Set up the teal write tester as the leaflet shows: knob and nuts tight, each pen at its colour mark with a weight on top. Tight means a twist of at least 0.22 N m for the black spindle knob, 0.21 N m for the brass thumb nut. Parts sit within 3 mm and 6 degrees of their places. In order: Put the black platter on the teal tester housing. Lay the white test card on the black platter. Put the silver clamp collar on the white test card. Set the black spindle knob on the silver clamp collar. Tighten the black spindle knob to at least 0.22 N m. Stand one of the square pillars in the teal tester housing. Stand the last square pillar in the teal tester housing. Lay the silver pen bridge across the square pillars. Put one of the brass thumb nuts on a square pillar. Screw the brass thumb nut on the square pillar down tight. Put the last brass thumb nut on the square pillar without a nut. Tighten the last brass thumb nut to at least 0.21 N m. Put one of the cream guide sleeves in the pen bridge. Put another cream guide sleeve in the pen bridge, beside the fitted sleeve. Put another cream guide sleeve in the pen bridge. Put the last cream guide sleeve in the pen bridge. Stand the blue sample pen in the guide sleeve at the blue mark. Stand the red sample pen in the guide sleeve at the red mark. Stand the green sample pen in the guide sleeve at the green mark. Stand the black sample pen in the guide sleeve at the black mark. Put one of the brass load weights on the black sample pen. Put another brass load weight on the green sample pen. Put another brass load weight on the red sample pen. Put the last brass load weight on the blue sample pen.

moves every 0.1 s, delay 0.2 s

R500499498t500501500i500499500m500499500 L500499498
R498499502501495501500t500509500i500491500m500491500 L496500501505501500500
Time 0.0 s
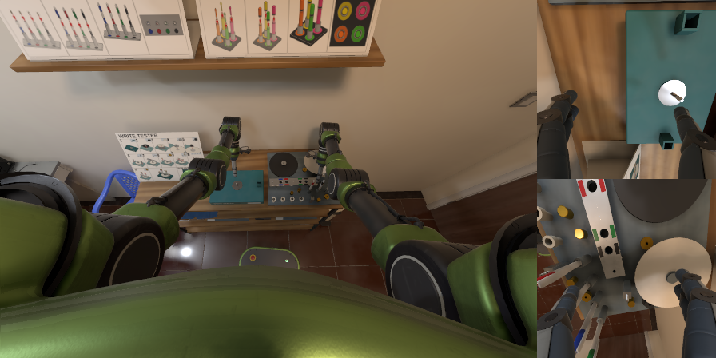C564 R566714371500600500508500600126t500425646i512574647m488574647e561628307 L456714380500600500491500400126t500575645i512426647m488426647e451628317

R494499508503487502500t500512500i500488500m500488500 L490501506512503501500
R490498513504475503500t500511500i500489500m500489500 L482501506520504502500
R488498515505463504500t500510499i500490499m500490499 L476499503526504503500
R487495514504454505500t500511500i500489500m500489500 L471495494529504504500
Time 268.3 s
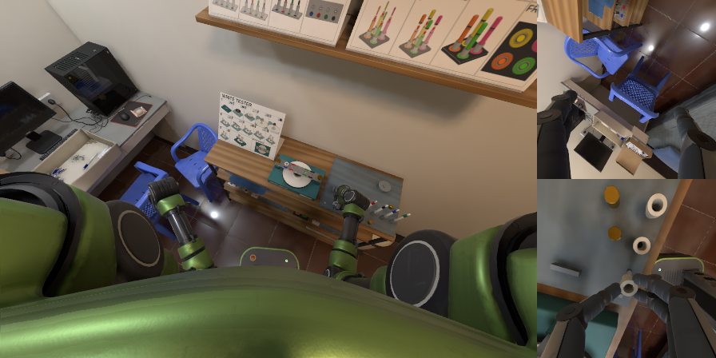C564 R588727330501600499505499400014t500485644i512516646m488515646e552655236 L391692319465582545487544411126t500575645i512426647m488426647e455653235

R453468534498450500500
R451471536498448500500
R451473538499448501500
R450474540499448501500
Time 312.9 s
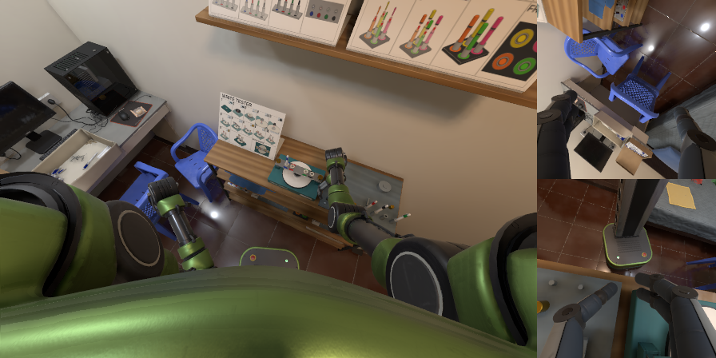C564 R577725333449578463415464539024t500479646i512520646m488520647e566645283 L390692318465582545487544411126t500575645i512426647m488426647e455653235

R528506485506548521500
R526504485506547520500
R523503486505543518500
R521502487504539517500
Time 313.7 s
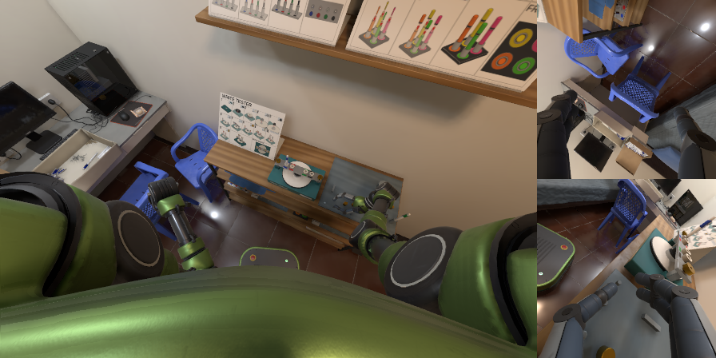C564 R591728327421550536496438578024t500479646i512520646m488520647e580648267 L390692318465582545487544411126t500575645i512426647m488426647e455653235

R516497489501530514500
R518497488502532516500
R521496487502536518500
R524494485503539520500
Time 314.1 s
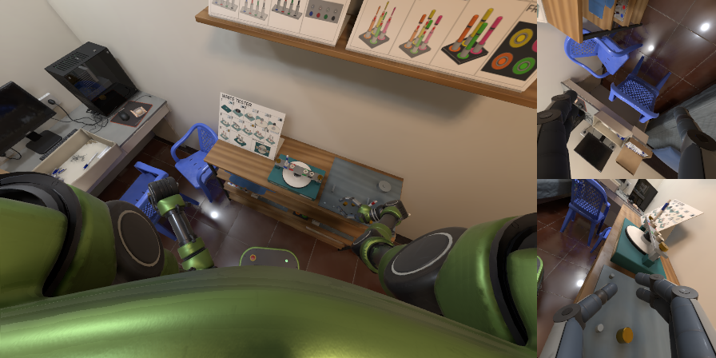C564 R598727324434534566538440570024t500479646i512520646m488520647e581650260 L390692318465582545487544411126t500575645i512426647m488426647e455653235

R527492483503543523500
R529490481503545526500
R533488480504545528500
R535486480506545529500
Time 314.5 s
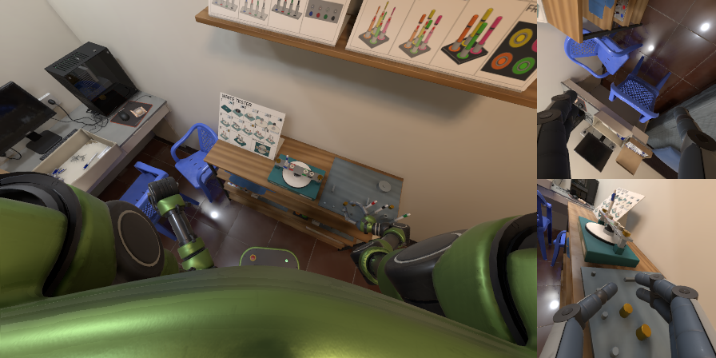C564 R606724320462520590576452543024t500479646i512520646m488520647e578652252 L390692318465582545487544411126t500575645i512426647m488426647e454653235

R538485482508544530500
R539485484509543530500
R536487489508536526500
R529490493507527520500
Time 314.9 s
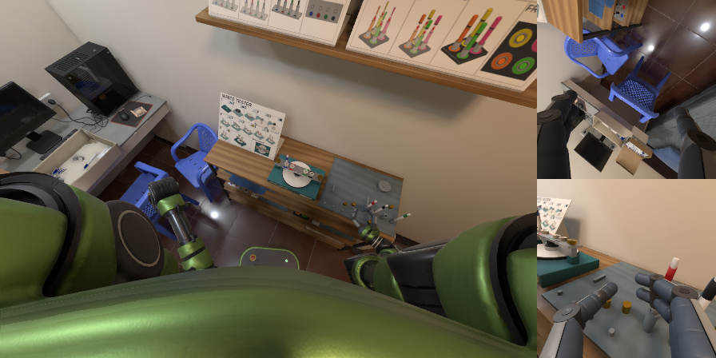C564 R622719314512507599598485489024t500479646i512520646m488520647e571654246 L390692319465582545487544411126t500575645i512426647m488426647e455653235

R518493497505517512500
R509496499
hold
hold
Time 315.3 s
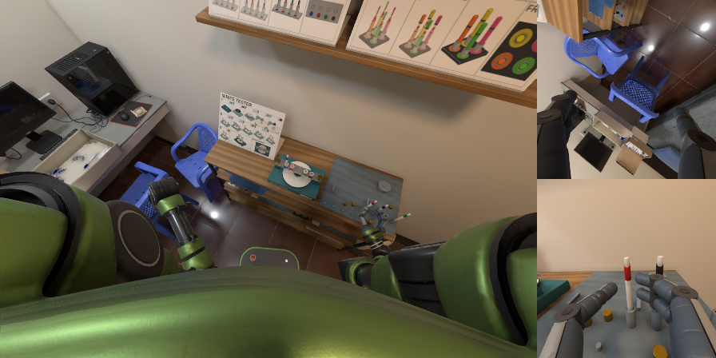C564 R629716313530505595595500470024t500479646i512520646m488520647e567654244 L390692319465582545487544411126t500575645i512426647m488426647e455653235

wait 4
R498500500
hold
hold
hold
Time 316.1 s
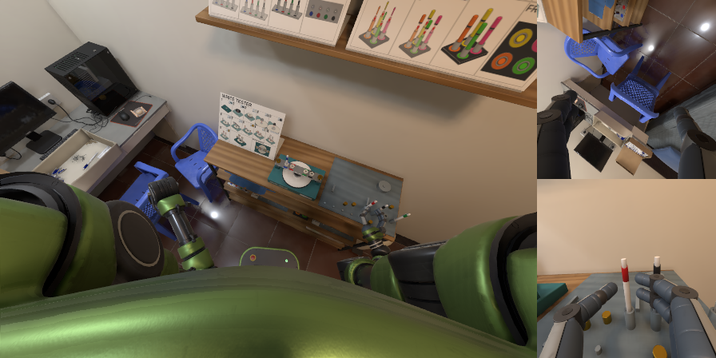C564 R628717313531505595595500469024t500479646i512520646m488520647e567654244 L390692319465582545487544411126t500575645i512426647m488426647e455653235

R500499499
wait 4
R502500507501500500500
R504501515t500501500m500499500
R506501521t500505498i500498499m500497499
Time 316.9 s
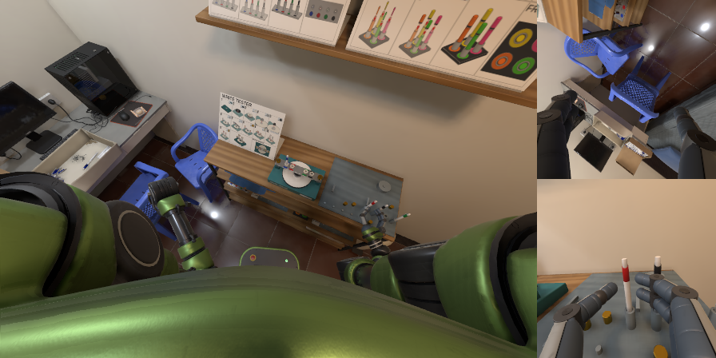C564 R629717314531505595595500469024t500479646i512520646m488520647e567654245 L390692319465582545487544411126t500575645i512426647m488426647e455653235

R507501521501500500500t500504500i500497500m500496500
R505500515t500505500i500496500m500495500
R502500508500501500500i500496501
R500500502500501500500t500505500i500496500m500495500
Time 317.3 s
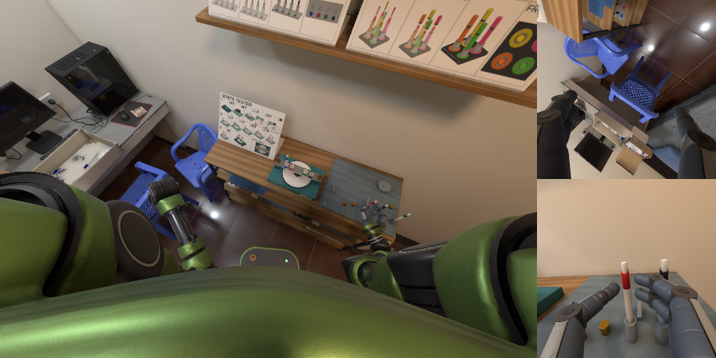C564 R631717320531503595595501469017t500483645i512518646m488517647e572654247 L390692318465582545487544411126t500575645i512426647m488426647e454653235

Rt500505500i500495500m500495500
Ri500495500
R500499499t500506497i500495498m500495498
Rt500512494i500491496m500490495
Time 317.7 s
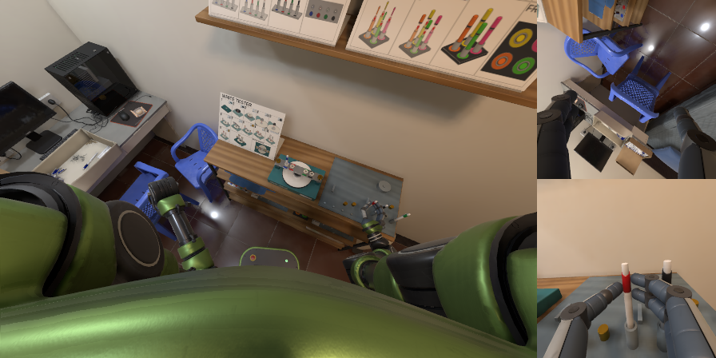C564 R631717321531503595595501469009t500487646i512513647m488513647e572654247 L391692319465582545487544411126t500575645i512426647m488426647e455653235

Rt500514492i500490495m500489494
Rt500512494i500491496m500490495
R499497499t500514494i500488495m500487495
R499487499t500516493i500486494m500485494
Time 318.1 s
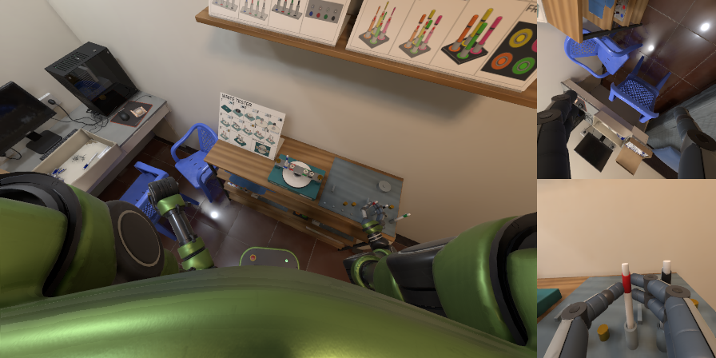C564 R631717321531504595595501469006t500490644i512512646m488512646e572653247 L390692319465582545487544411126t500575645i512426647m488426647e454653235

R499474500t500517491i500484493m500483493
R498462501t500517492m500484493
R494456503501499500500t500516492i500485494
R482457513502498499500
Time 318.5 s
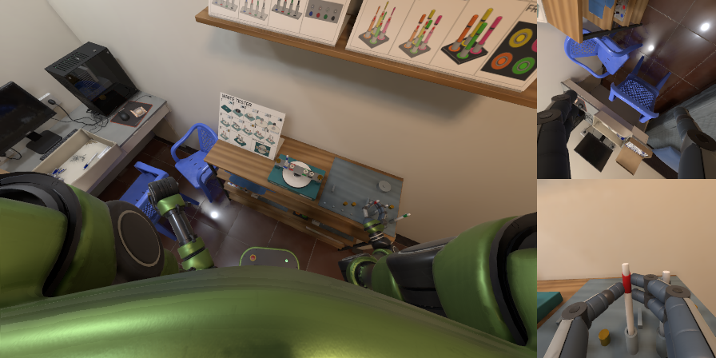C564 R631711321531504595595501469005t500490644i512512646m488512646e565655245 L390692319465582545487544411126t500575645i512426647m488426647e454653235

R467462524503496499500
R452469535503494499500
R443474541503492499500
R437478545504492499500
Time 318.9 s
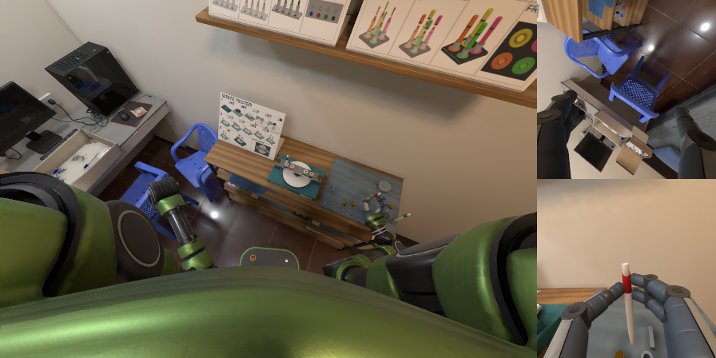C564 R622698328528502596596501472005t500490644i512512646m488512646e553655242 L390692319465582545487544411126t500575645i512426647m488426647e455653235

R435480546504492499500t500515493m500485494
R433482546504492499500
R432484545504492499500
R431485544503493499500
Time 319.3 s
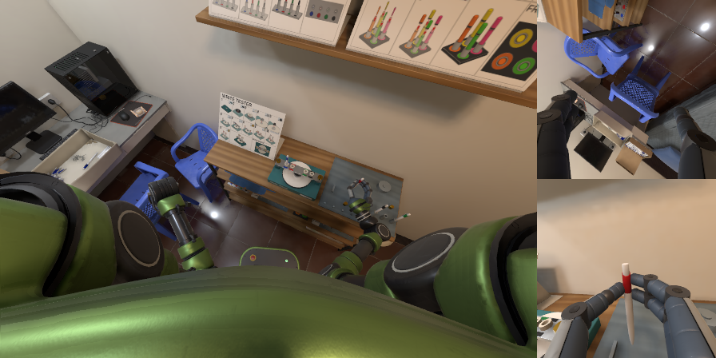C564 R601691344519498598598501481005t500490644i512512646m488512646e547655236 L391692319465582545487544411126t500575645i512426647m488426647e455653235

R430486542503494499500
R428488539
R426490536500499500500
R423492533498501501500t500514494i500486494
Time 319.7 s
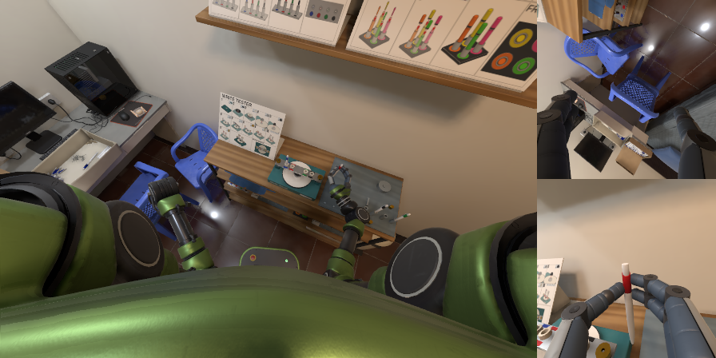C564 R578685359513495599599500487005t500490644i512512646m488512646e549654232 L391692319465582545487544411126t500575645i512426647m488426647e455653235

R422492531497502501500
R421494529496502501500
R424494527496502501500
R434496522496502500500
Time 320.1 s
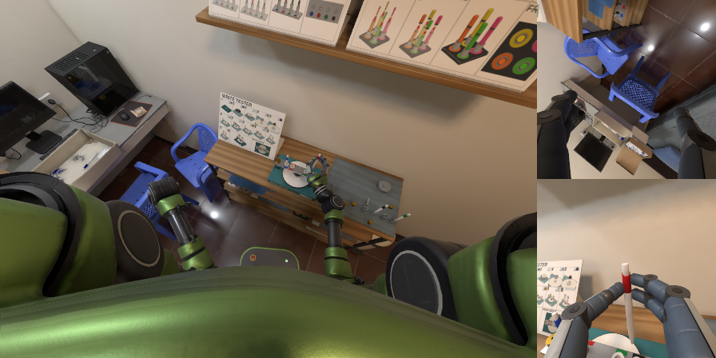C564 R549682371516498599599501484005t500490644i512512646m488512646e554655232 L391692319465582545487544411126t500575645i512426647m488426647e455653235

R449497517497502500500
R468499510
R485499504499500500500t500513494i500487494m500486494
R495500500
